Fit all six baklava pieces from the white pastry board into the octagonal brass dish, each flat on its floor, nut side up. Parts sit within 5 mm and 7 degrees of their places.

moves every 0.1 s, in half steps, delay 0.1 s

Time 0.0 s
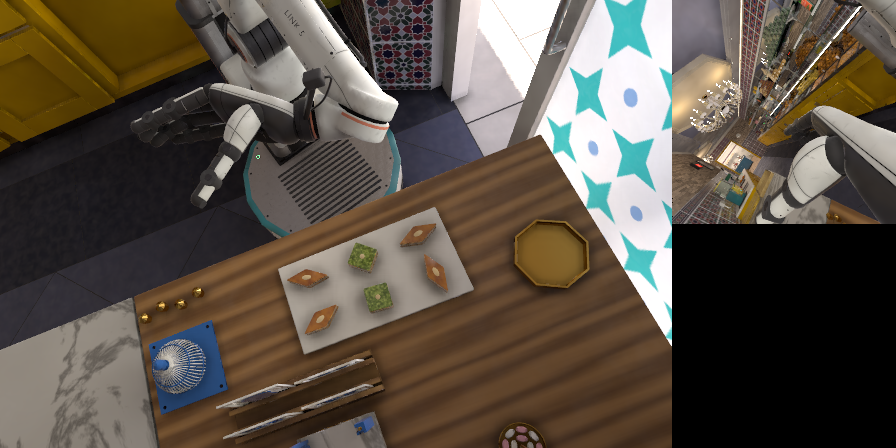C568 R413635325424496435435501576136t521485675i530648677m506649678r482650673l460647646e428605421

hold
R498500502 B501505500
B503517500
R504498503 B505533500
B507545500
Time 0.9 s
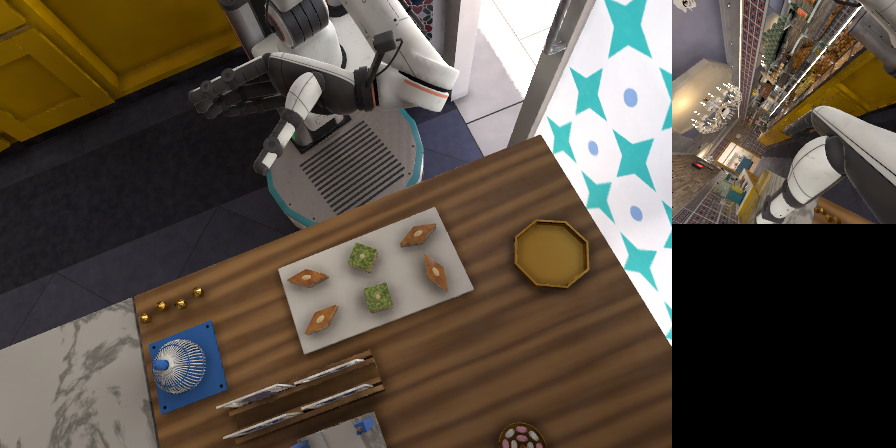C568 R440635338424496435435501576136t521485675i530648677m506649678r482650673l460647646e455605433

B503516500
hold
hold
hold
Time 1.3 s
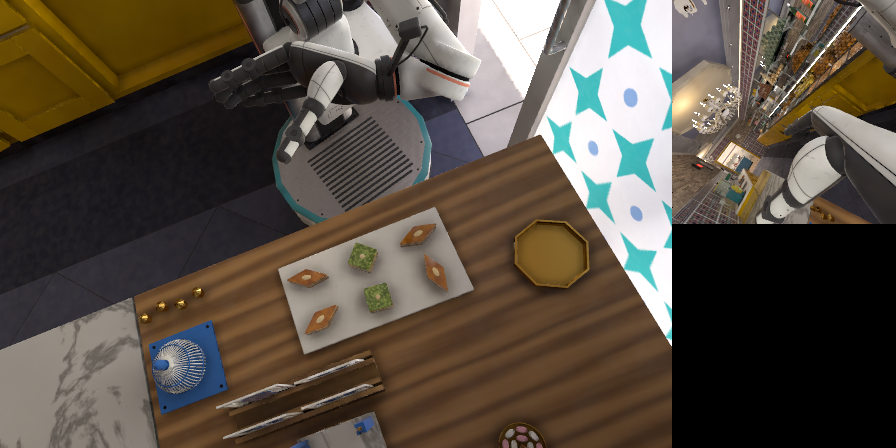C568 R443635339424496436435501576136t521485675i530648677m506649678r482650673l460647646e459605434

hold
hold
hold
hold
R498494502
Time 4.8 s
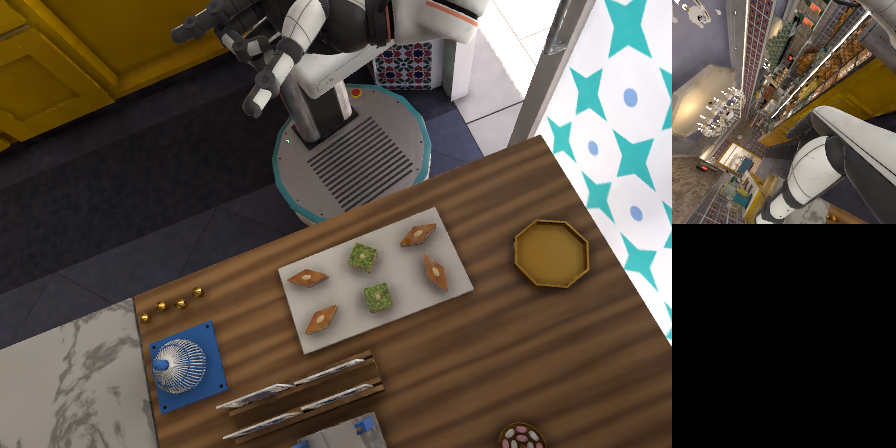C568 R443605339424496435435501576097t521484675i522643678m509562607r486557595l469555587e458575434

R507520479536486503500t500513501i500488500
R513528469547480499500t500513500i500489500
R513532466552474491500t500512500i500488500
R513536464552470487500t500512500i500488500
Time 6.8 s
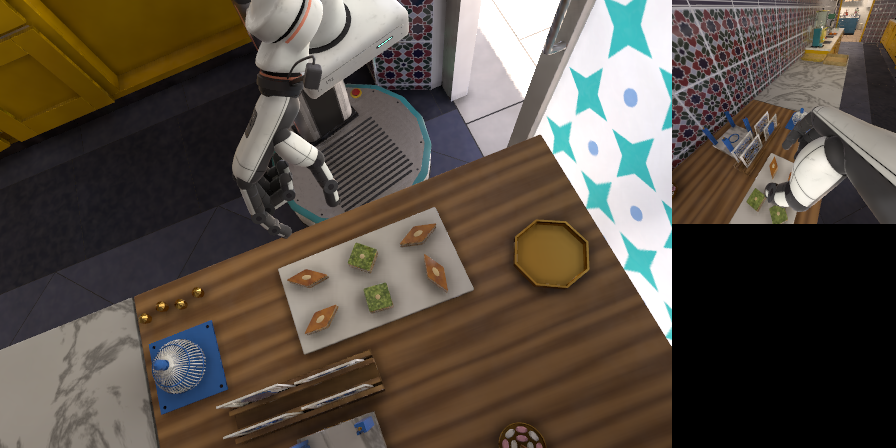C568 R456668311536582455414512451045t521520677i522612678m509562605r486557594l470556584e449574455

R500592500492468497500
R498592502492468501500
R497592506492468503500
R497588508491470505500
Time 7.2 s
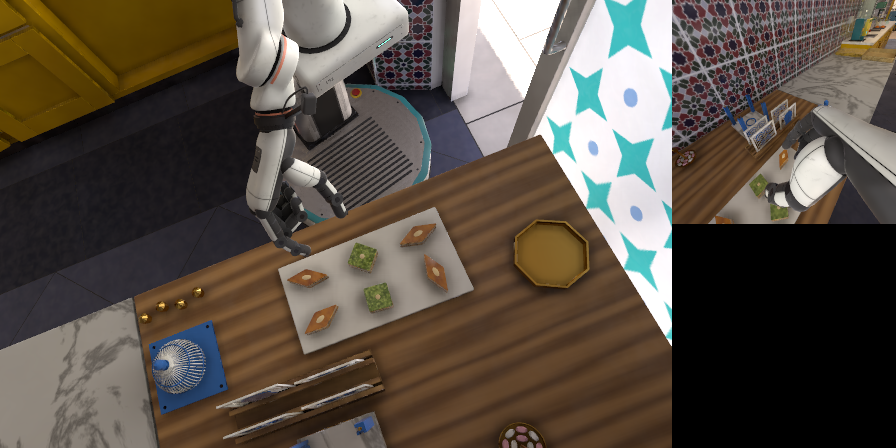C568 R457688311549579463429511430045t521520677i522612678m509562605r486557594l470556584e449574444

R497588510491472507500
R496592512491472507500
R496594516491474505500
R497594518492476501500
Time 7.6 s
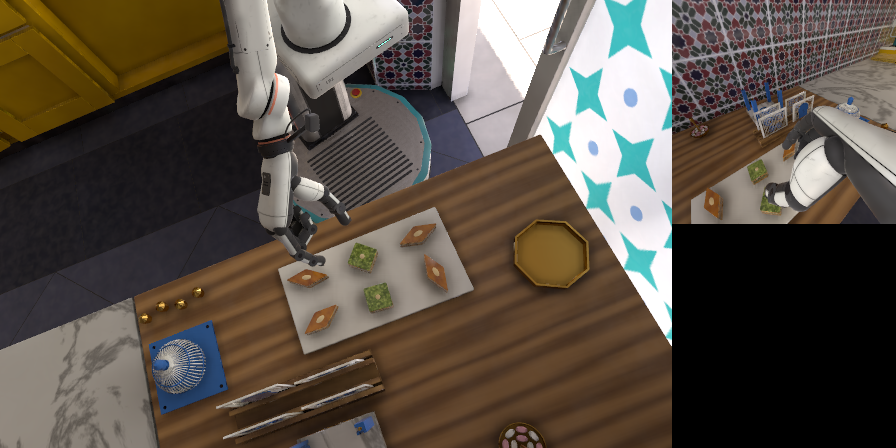C568 R457708313553579470447504415045t521520677i522612678m509562605r486557594l470556584e446576425

R497584518494480499500
R498568516497488495500
R498546512499494496500
R499524508
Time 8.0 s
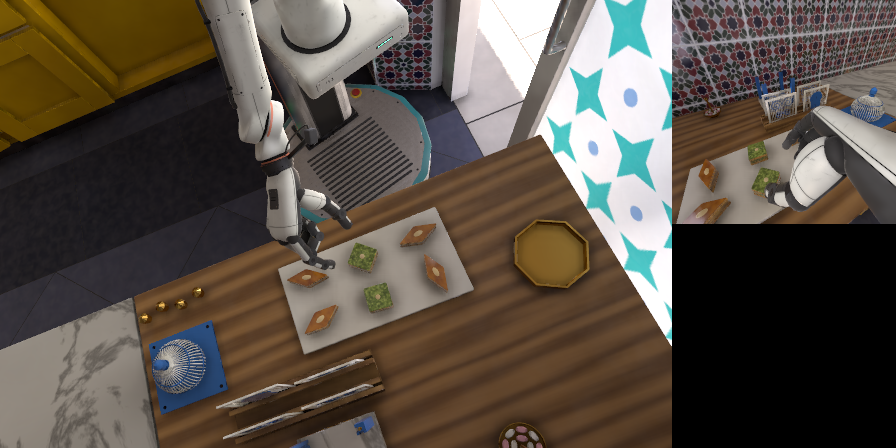C568 R457725317558577475461500408045t521520677i522612678m509562605r486557594l470556584e439584406

R499510504500498500500
hold
R500500502
hold
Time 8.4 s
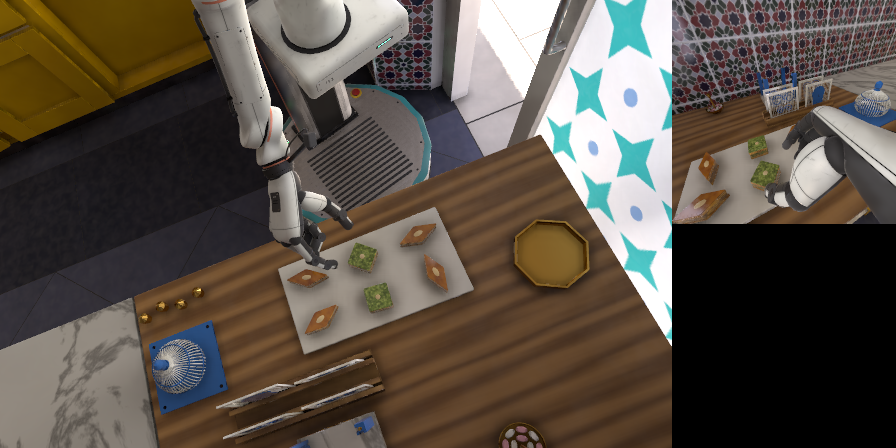C568 R457729318559577476463500407045t521520677i522612678m509562605r486557594l470556584e438587402

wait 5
R508508499500502498500
R517522496502504498500
R521532493502502498500
R525536492
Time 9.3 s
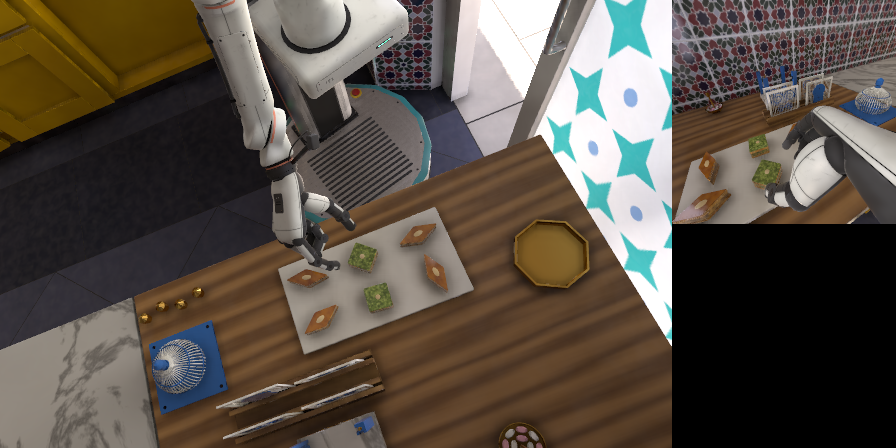C568 R460732317560577476461502408045t521520677i522612678m509562605r486557594l470556584e439589398

R530538490500502500500
R532536490
R525530492
R517522492
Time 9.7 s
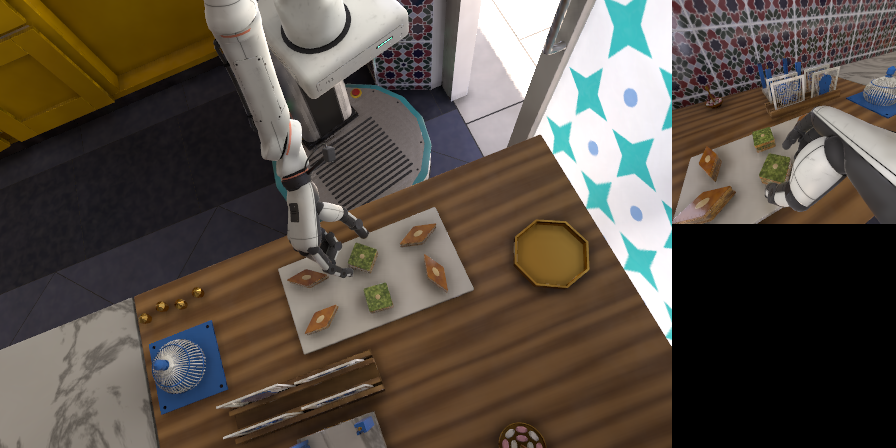C568 R466741315560576476461502408045t521520677i522612678m509562605r486557594l470556584e442595390

R508510497
hold
hold
hold
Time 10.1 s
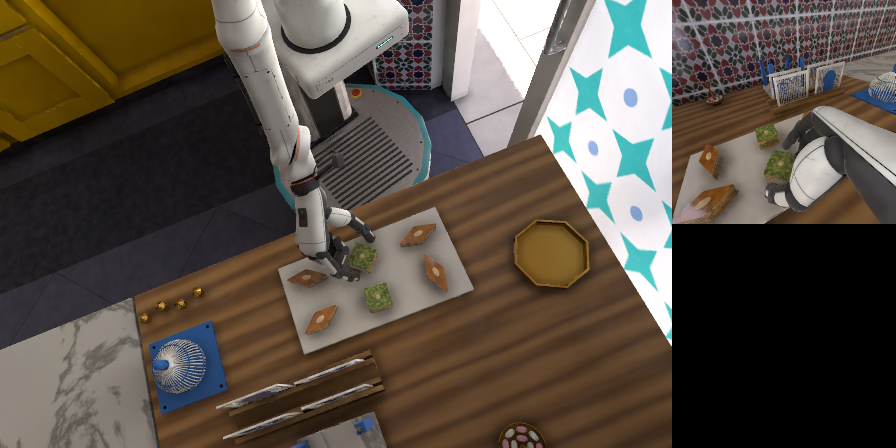C568 R468743314560577476461502408045t521520677i522612678m509562605r486557594l470556584e442596388

hold
Rt500509500i500495500
Rt500514500i500489500
Rt500514499i500488500
Rt500505499i500489500
Ri500499500m500500499r500500499
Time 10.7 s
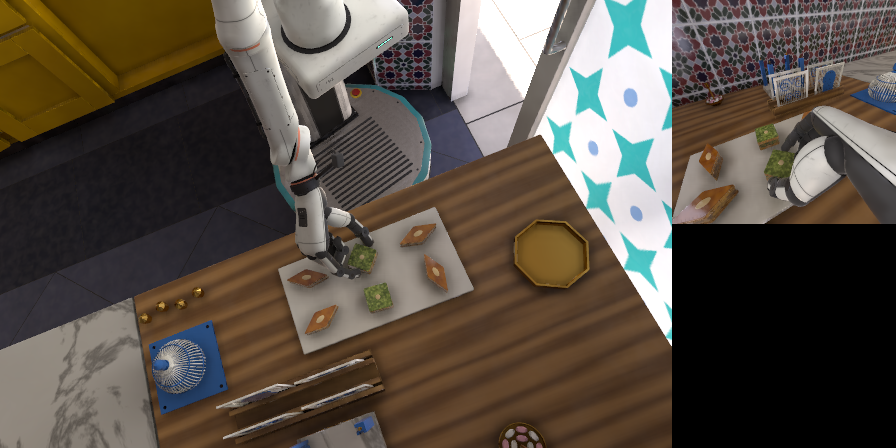C568 R467743314560577476460502408029t521532677i522603678m509562605r486557594l470556584e442596388

Rt500503499i500499499m500500496r500501496l500500497
R500498502t501507499i500497499m500500495r500500496l501500496
R500494502t501505500m500500495r500500496
R500488502m500500496r500500496l501501496
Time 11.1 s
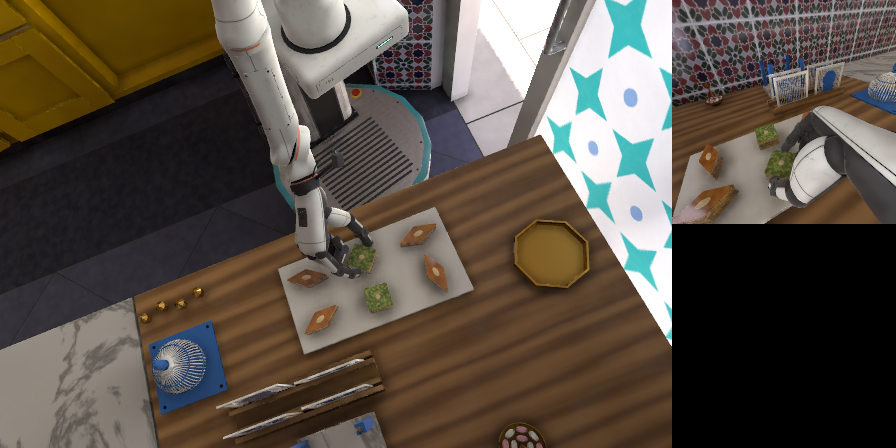C568 R467743314560577476460502408029t521532676i522603678m509562601r486557590l470556582e442596388

R500478502m500500496
R500468502m500501497r499501497
R500458502r499502498l500501499
R500460502
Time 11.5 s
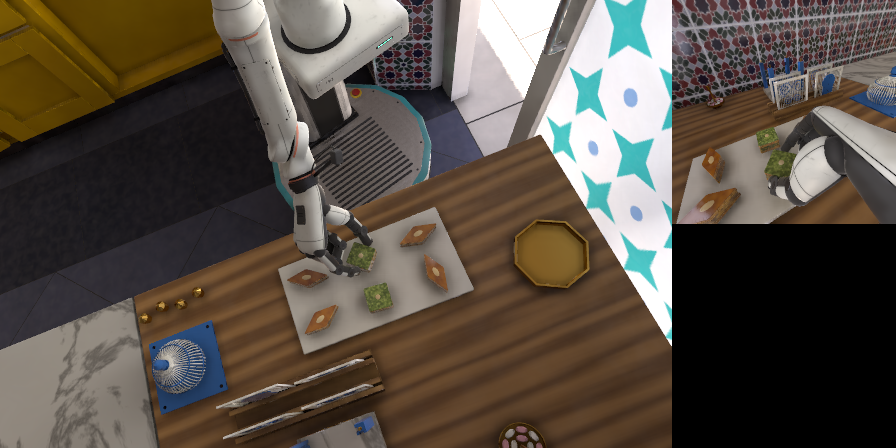C568 R467739314560576476460502408028t522533677i521603678m509562596r486557586l470557578e443593392

R500468500
R502482502
R500492502
R500498502
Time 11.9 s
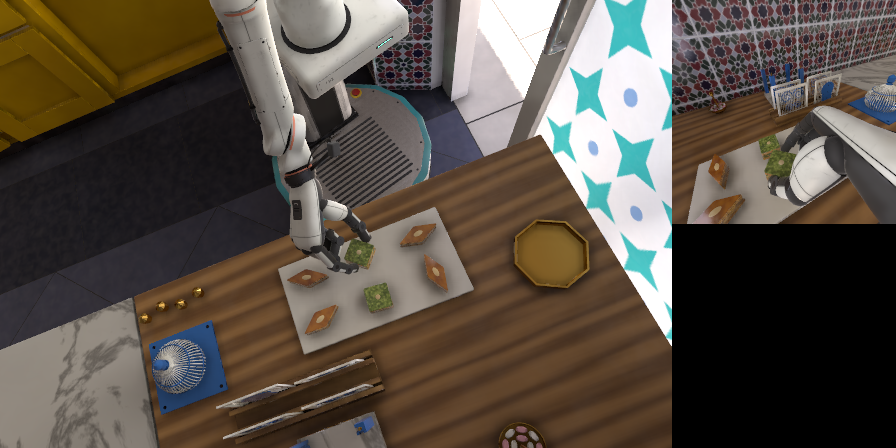C568 R467732314560577476460502408028t522533677i521602678m509563596r486559585l470558577e443589398

hold
hold
R522486499500498500500
R551478499500496500500
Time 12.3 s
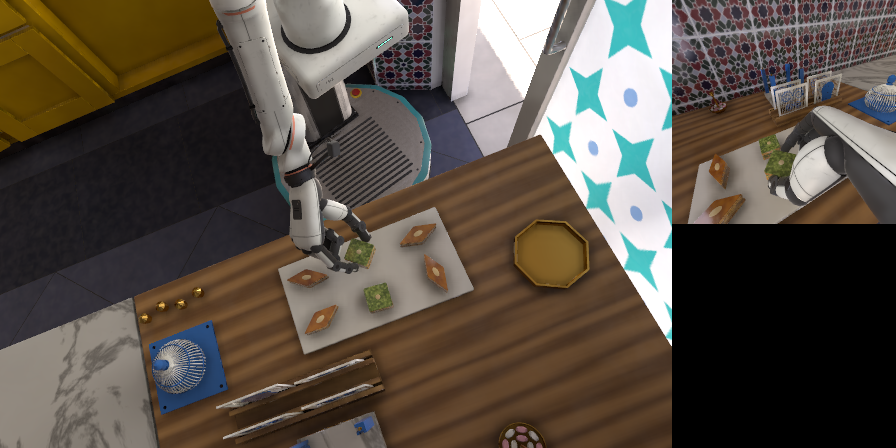C568 R467732314560577476460502408028t522533677i521602678m509563596r486559585l470558577e443589398

R587480498500494500500
R615486499500492500500
R630490497500490500500
R630492497500490500500t499504499i500496499
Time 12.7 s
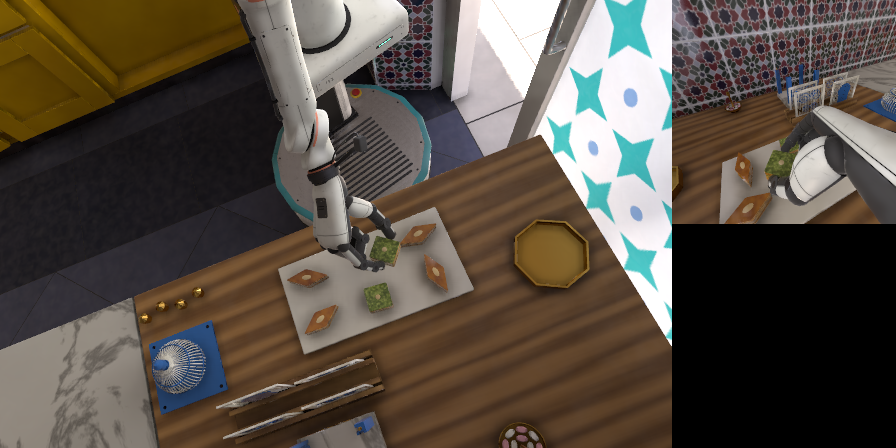C568 R485728313561577479464502407028t522533677i521602678m509563596r486559585l470558577e452587401

R626494496498492500500
R628494496498492500500
R628496496500492500500
R628496496500490500500
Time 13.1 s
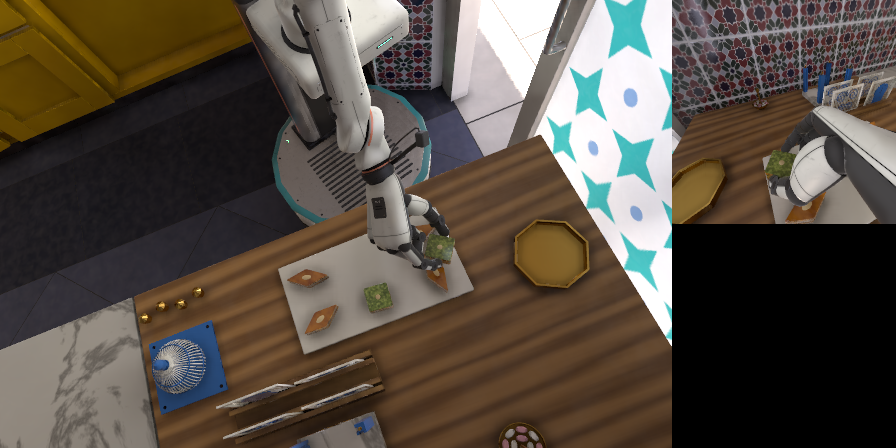C568 R517728312561577483471502404027t520534676i521601677m509563596r486559585l470558577e468589401

R628498498500490500500
R624498498498492498500
R626498496498492498500
R622502495500492500500
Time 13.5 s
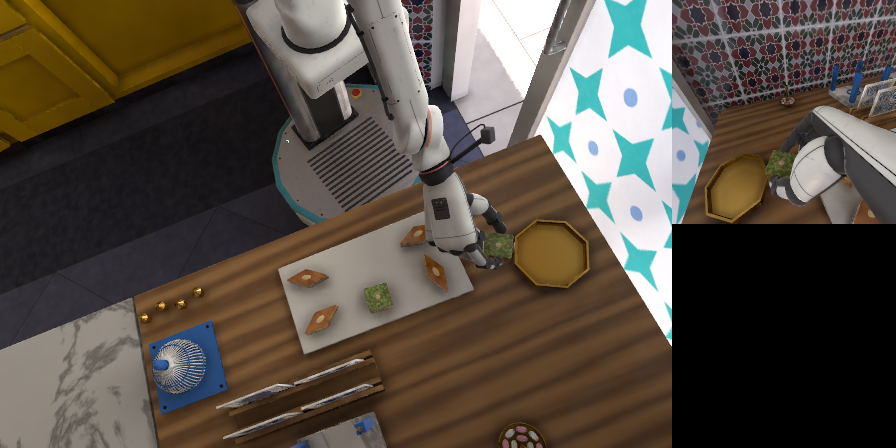C568 R545728311563577487478502403027t520534676i521601677m509563596r486559585l470558577e481594400

R624504496500490500500
R616510497498492500500
R590518495498494500500
R559526496498496500500
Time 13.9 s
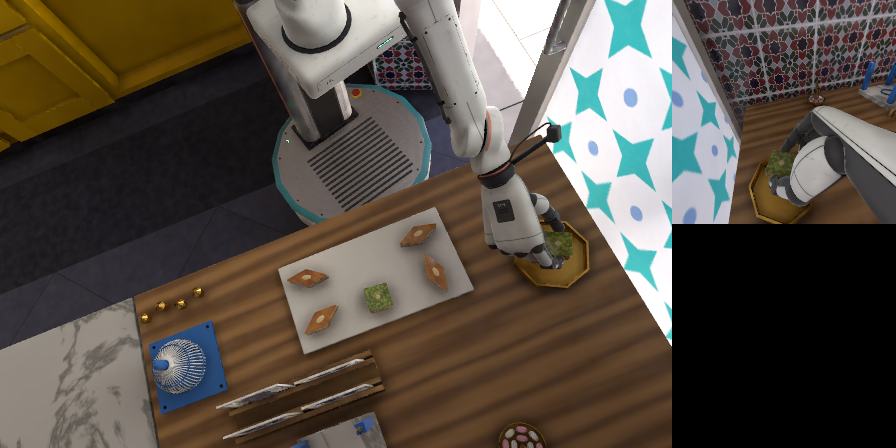C568 R570730311563577491484502401026t520534676i521601677m509563596r486559585l470558577e490600399

R527522498
R506514499
hold
R494500499
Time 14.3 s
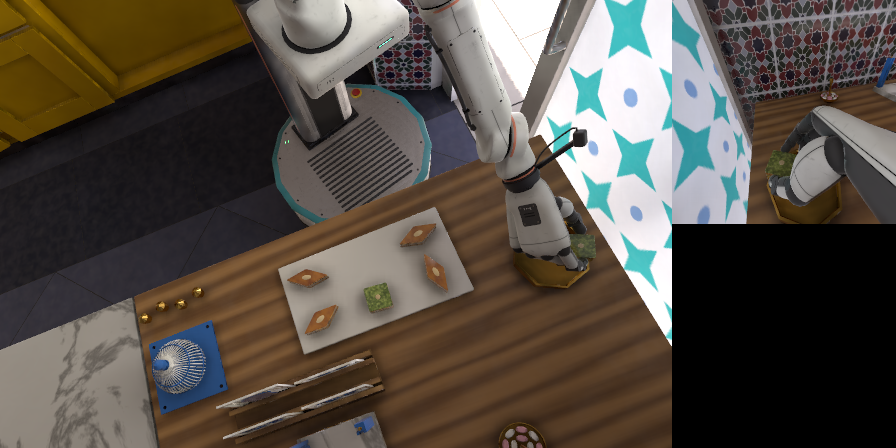C568 R579735310563577492486502401026t520534676i521601677m509563596r486559585l470558577e496606396

hold
hold
hold
Rt502503500i501497500
hold
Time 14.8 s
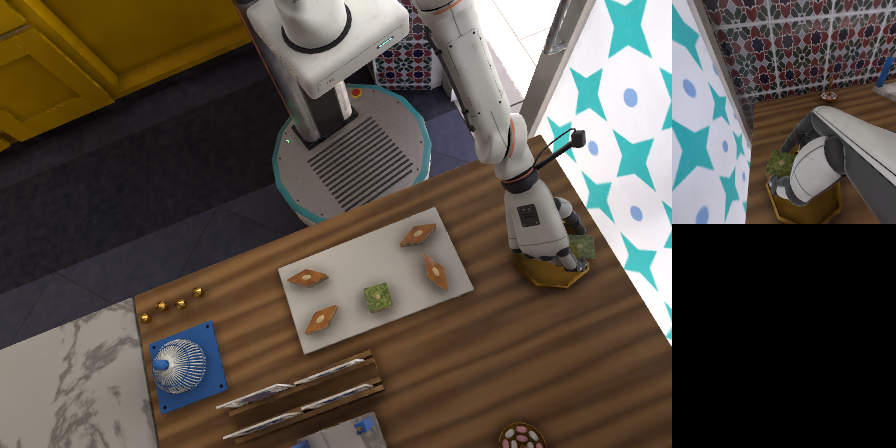C568 R578736310563577492486501401026t520534676i521601677m509563596r486559585l470558577e496606396

R496498499
hold
R496496501
hold
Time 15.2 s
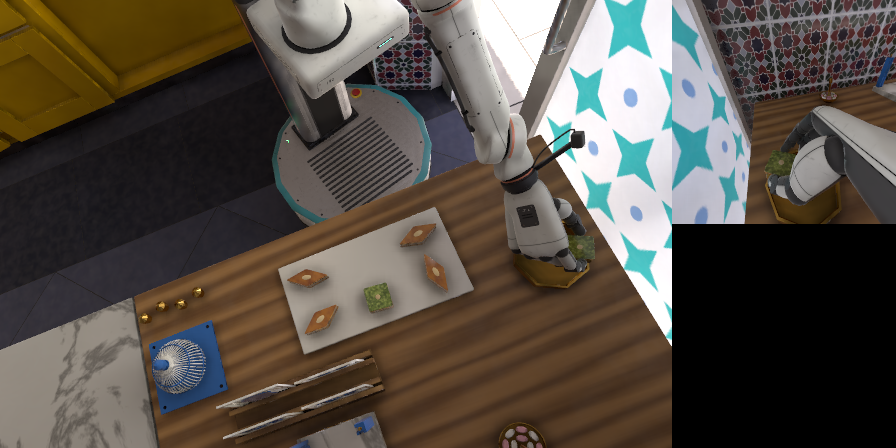C568 R578736310563577492485501401026t522534677i522601678m509563596r486559585l470558577e496606396

hold
R496506499502500502500
R494514499501502506500
R494516499
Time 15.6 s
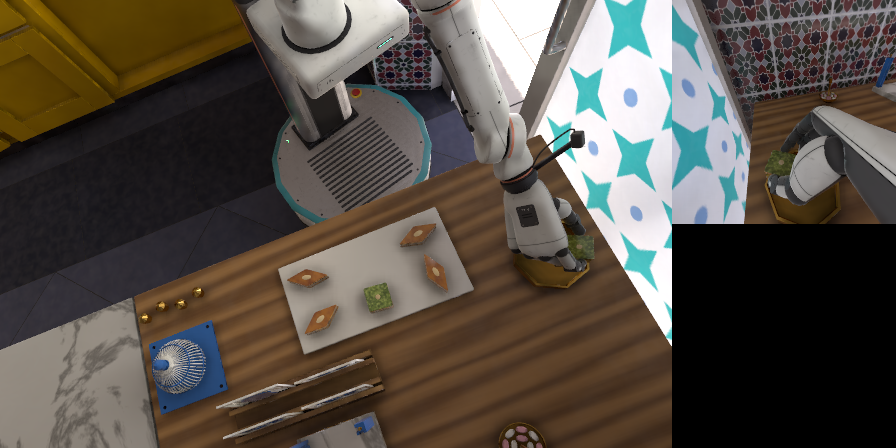C568 R578736310562578492486502401026t522534677i522601678m509563596r486559585l470558577e496606396

R496516499500500502500
R498518500t499503500i500496500
R498520502
R498512502
